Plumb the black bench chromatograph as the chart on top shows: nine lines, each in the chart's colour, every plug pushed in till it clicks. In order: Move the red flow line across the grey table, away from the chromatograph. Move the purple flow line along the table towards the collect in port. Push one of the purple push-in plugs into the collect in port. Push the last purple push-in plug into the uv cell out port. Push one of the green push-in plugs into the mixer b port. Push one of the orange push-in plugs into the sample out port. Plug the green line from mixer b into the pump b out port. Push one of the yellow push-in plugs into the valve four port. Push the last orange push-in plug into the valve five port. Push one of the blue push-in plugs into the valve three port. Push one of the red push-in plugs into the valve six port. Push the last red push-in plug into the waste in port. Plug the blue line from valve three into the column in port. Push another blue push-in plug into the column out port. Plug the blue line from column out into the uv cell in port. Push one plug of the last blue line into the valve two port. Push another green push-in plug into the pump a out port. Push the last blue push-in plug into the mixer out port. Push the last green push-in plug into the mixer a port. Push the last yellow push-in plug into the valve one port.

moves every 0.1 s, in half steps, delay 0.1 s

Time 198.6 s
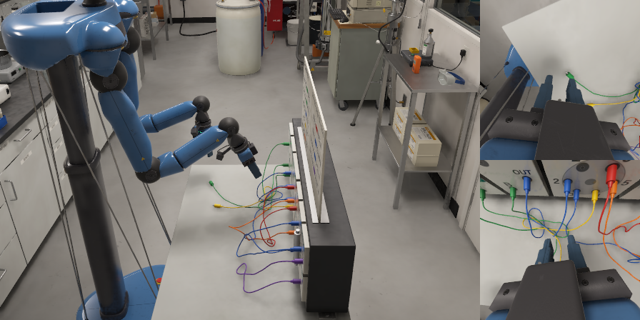C529 R510729630543590510522500402028e413704601 L458745699503600492588494453028e378705703

R428498381501476504500 L510532456527424511500
R434496378501480502500 L513534459534426506500
R440494376502484499500 L515536464537434501500
R447492373502486496500 L516534472537446498500
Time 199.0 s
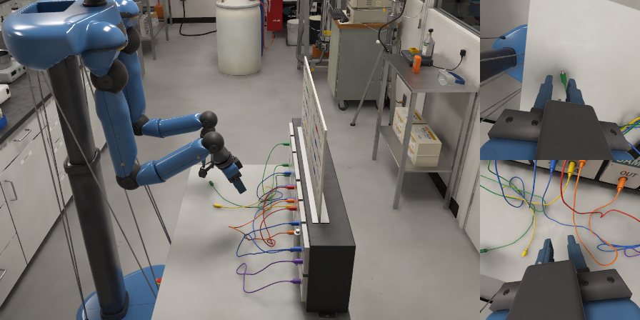C529 R494729604538591519540502408028e398706596 L460753689492599513599507511028e389706703

R458490377502488493500 L513528481530464499500
R467490387502490490500 L509522492521482501500
R477492418500492490500 L504512499510494500500
R486492449498496494500
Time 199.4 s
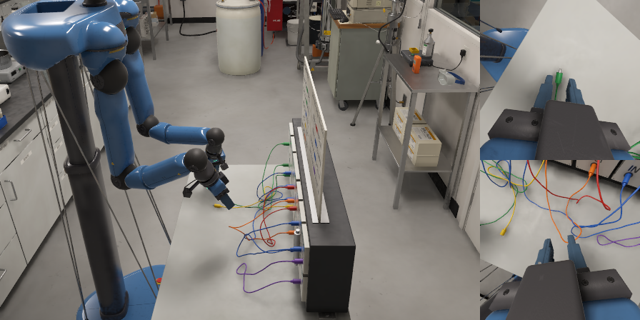C529 R485726577541588525549502413028e395706597 L463760684485593533592500540028e398705698

R494494477499498498500
R498498494
hold
hold
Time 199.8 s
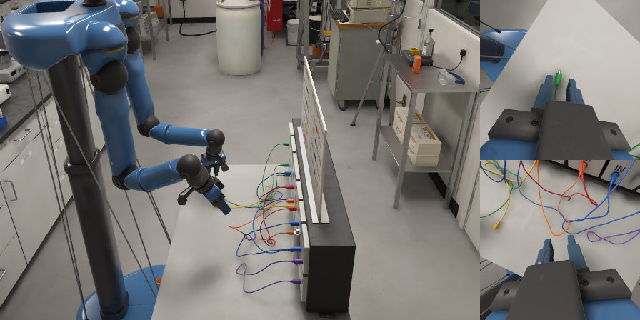C529 R483725570542587526551500414028e397706596 L463760684486593534592499540028e398705698

L499512498505502503500
L497528500509502505500
L497536500
L498538501504500502500
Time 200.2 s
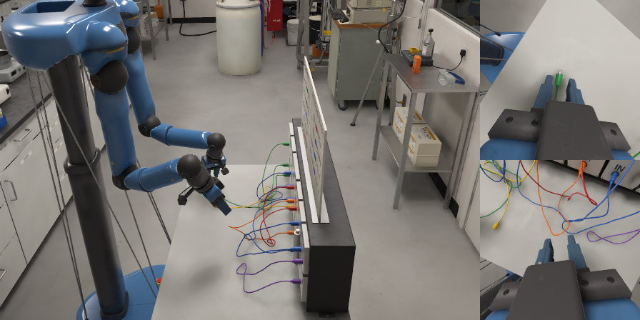C529 R483725570542587525551500414028e397706596 L462763684484591538592500539028e400705697

R500500500 L500534500
L500524500500500500472
L500512500
hold
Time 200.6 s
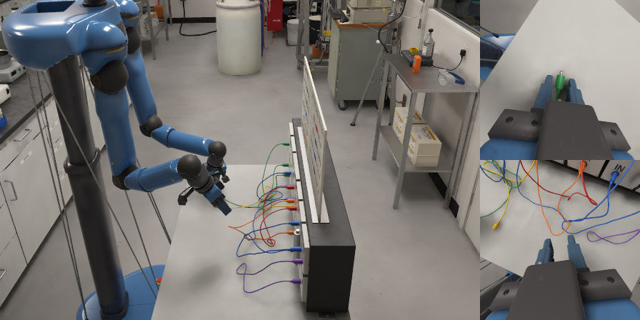C529 R483726570542587525551500414028e397706596 L462771684483590539592500539028e401704696

hold
hold
hold
L500498500
L500486500496500498500
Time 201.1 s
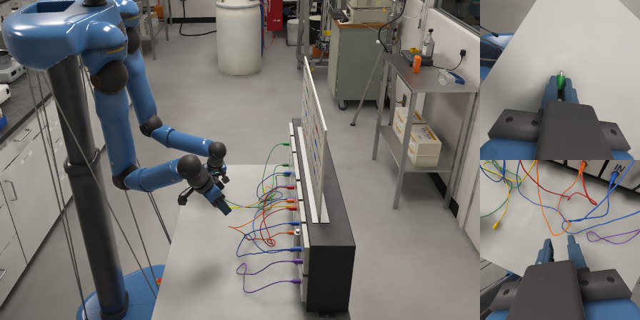C529 R483726570542587525551500414028e397706596 L462771684483591539592500539014e401704696

L502468499489502496500
L509442495481510495500
L522422492475522495500
L547422487474546493500
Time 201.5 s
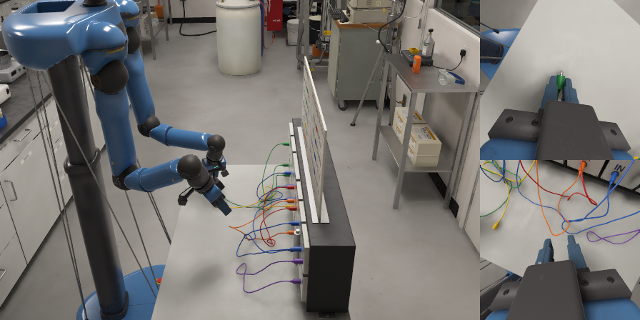C529 R483726570542587525551500414028e397706596 L463764684487594532593501536014e398705698

L566432482478566492500
L576442479484574493500
L580450478490578490500
L582456480495578488500
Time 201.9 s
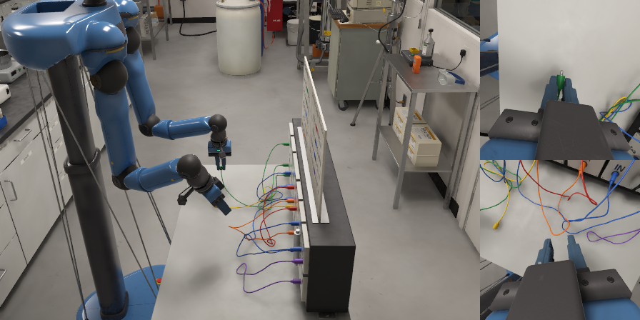C529 R483725570542587525551500414028e397706596 L476748680503599517600499491014e401704698

L580456481499578486500
L580456481501578486500
L580456481506578485500
L581458482510578484500
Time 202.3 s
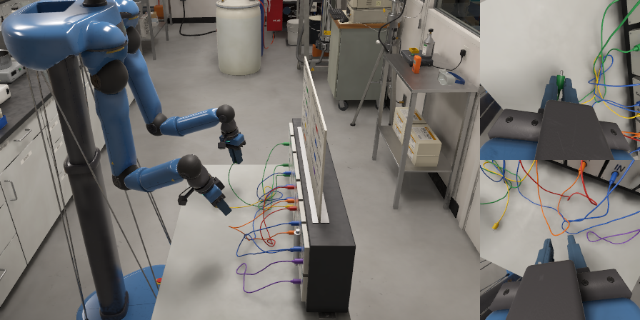C529 R483726570542587525551500414028e397706596 L495738676520598508576490436014e410702695

L584458483514578483500
L591460482519576482500
L600466483519570482500
L602484486514554486500
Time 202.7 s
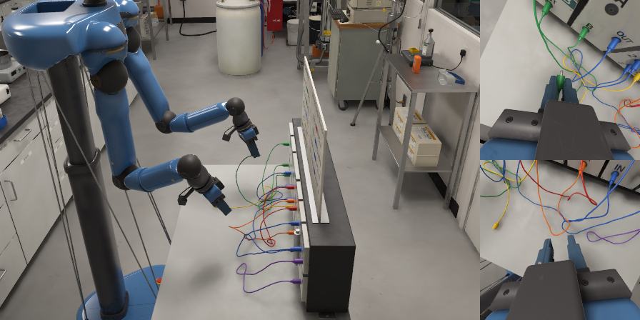C529 R483726570542587525551500414028e397706596 L514729672535594502526492404014e421698693

L596502491511536491500
L571512496506518495500
L544514497
L519508498
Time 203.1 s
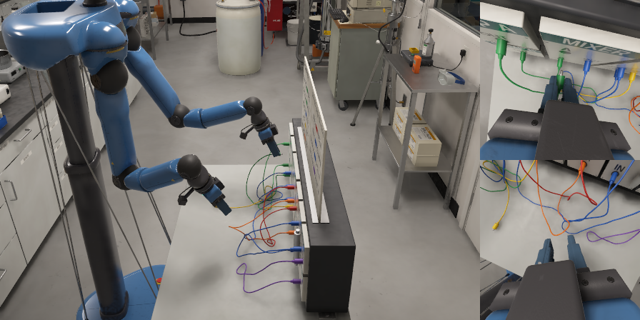C529 R483726570542587525551500414028e397706596 L534729670541591498496500400014e434691691

L503502500
hold
hold
hold
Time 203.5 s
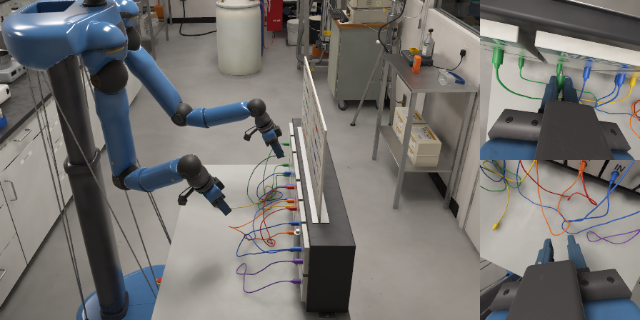C529 R483726570542587525551500414028e397706596 L537730669542591498496500400014e436690690

hold
L507498499
L513496500
L516498500
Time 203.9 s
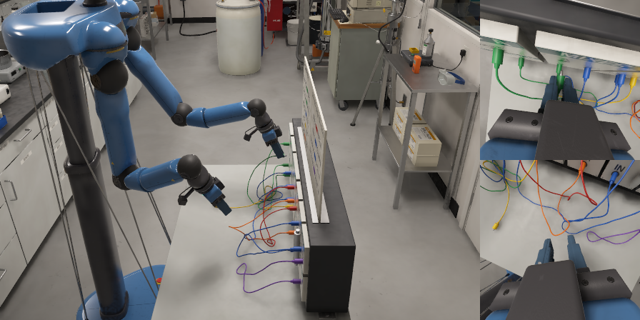C529 R483726570542587525551500414028e397706596 L538730669542591498496500400014e437690690

L516500500
L520498499
L522498498500500503500
L523498499501500504500
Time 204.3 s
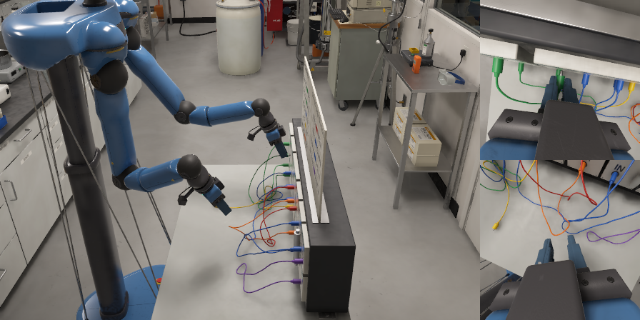C529 R483725570542587525551500414028e397706596 L541729669542591498496500400014e440687690

L528498500
R504502499500500500500 L527500498500500500500
hold
hold
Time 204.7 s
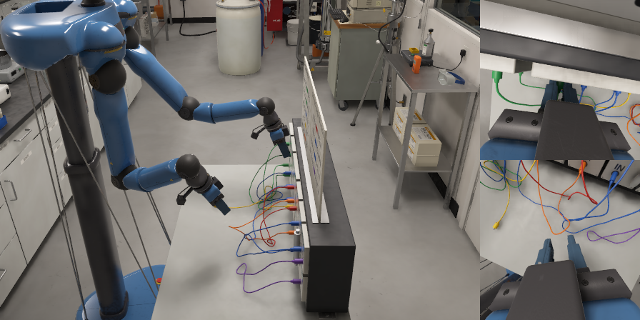C529 R482725570543587525551500414028e397706596 L543729669537593499496500400014e445683689

R502506512497492500500 L510498500
R500510526496482501500 L503498500501500494514
R497514549491468502500 L502498499
R489520571486454501500 L499496498
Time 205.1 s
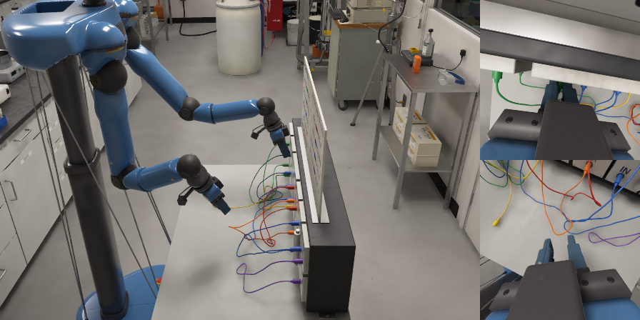C529 R482726573541587526556499417028e396706596 L543729669538592499496501400014e444684689

R482526588483438501500 L489488499
R476528597481428502500 L467478504499500498500
R475528596483424501500 L433462513497504497500
R477530592484422500500 L405454526497508497500
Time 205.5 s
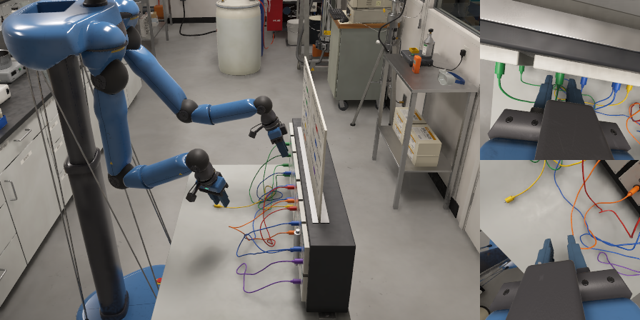C529 R479732591526592530587491451028e392706597 L540727669539592499496500400028e441687690

R479530587486422501500 L393466552499516498500
R481530583487422500500 L389484576499522498500
R484530578487422500500 L394500592500524497500
R490532576488422502500 L401508600500524497500
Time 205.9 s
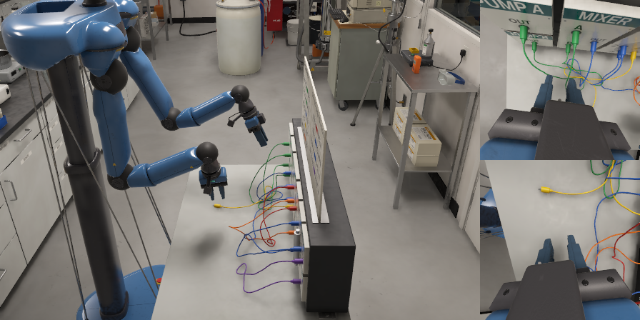C529 R474739611508595529599489511028e393706596 L518719680541591493485499401028e422698697

R493534570493422504500 L403512603500522500500
R495536566494422505500 L406514603500518500500
R497538565496422508500 L409514606500512500500
R500542562499424514500 L410514611502508499500
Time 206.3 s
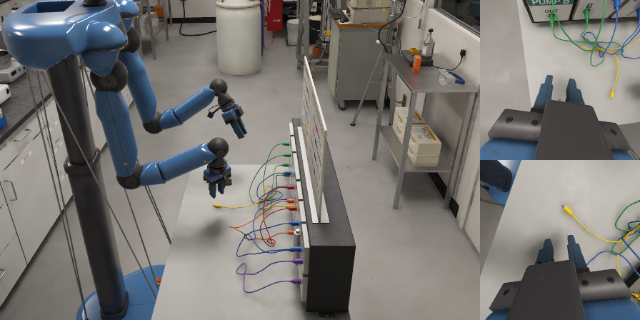C529 R472747627490597521575494566028e402706597 L496721702541590485469499405028e401705705

R502546553502434519500 L414514612500504497500
R502544543505446522500 L419514613497502497500
R500534526507468521500 L425512611499498496500
R500524510506486516500 L435508603501496494500
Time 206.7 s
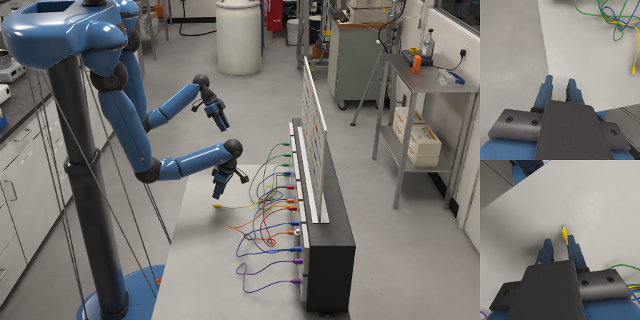C529 R472757639468594510532500595028e416703604 L477724727543589482464499407028e387706704

R500512503505496509500 L453504578501498494500
L473502548500498497500
L486502524502498499500
hold
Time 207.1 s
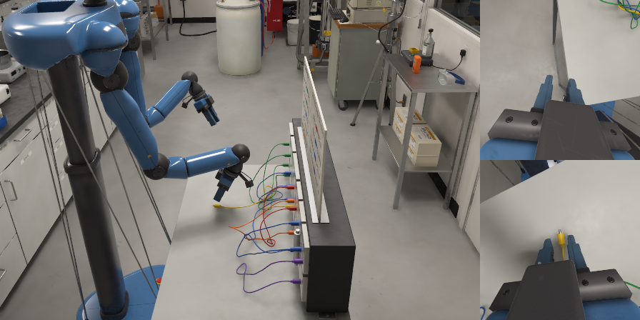C529 R472760641459591511526500597028e421702605 L466725744547587483466500406028e386706703

hold
hold
R500514500498502501500
R498530501498504501500
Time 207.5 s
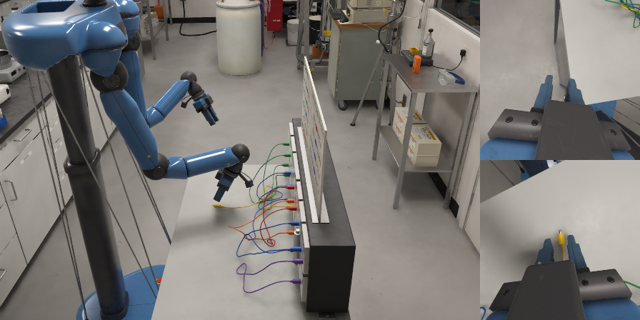C529 R472761641460591511526500596028e421702605 L466725745547587484466500406028e386706703

R498536501500504500500
R498538501
R499532498500502500500
R500522500500502500472
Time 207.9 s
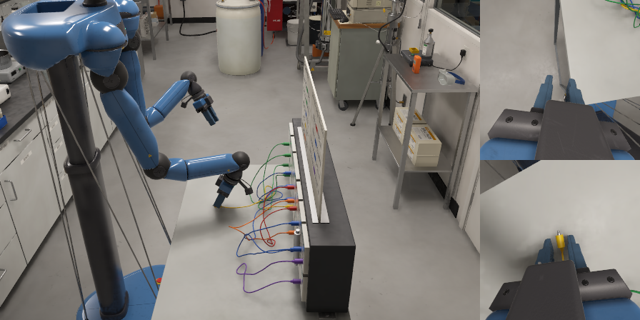C529 R471769641459590512529501596028e422702606 L466725745547587484467500406028e386706703

R500512500
hold
hold
hold
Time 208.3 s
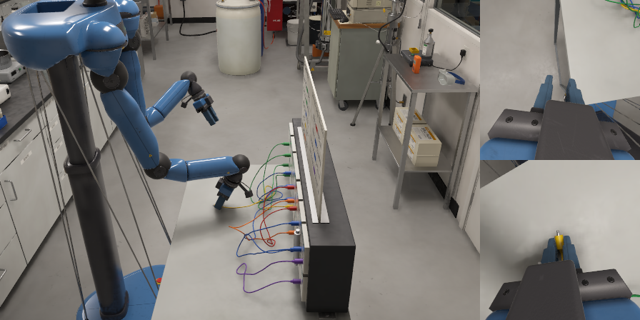C529 R471771641459591512529501596014e422701606 L466725745547587484467500406028e386706703

hold
R500496500
R502484499498500494500
R503466500495502488500
R509442498489516480500
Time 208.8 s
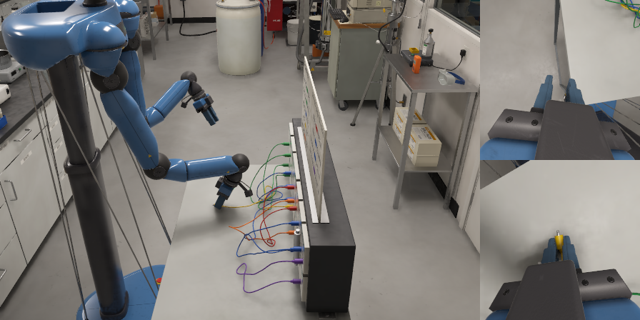C529 R472770641461591511529501596013e421702605 L466725745547587484467500406028e386706703

R519424495482534476500
R531432493481554477500
R539448491483572480500
R544460490486580483500
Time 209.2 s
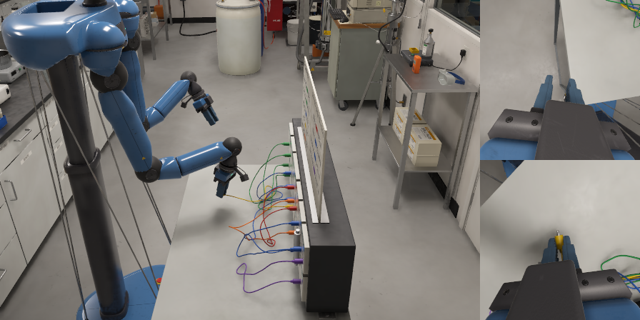C529 R477754640482598508559504581013e414704603 L466725745547587484467500406028e386706703

R548466489490582485500
R548468489493582485500
R547468487496582485500
R545470486499582486500
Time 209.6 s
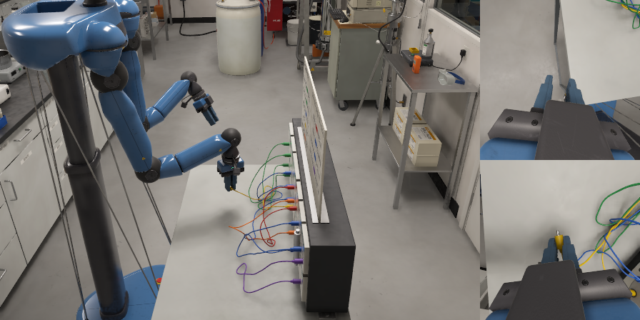C529 R486747638497600507593500537013e415704604 L466725745547587484467500406028e386706703

R548470486501582486500
R547472485506582485500
R549472483507582484500
R550470482510582484500
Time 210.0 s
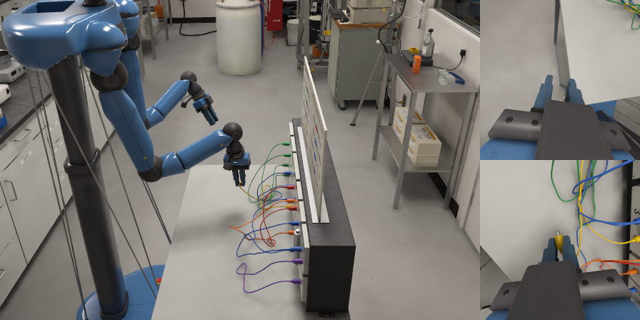C529 R497741635512599506596489475013e417703604 L466725745547587484467500406028e386706703

R550468482513582484500
R552470481516580484500
R554470481519580482500
R559472480522580482500
